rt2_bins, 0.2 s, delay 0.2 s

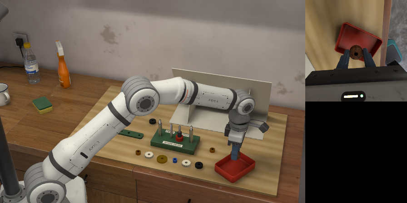R 722 116 86, 0 1 -100, -54 -84 -1, 34. Base. Camera 230 -961 1077, 15 82 -55, 98 -19 -2

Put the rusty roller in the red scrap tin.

0 128 127 116 128 128 128 189 128 128 128
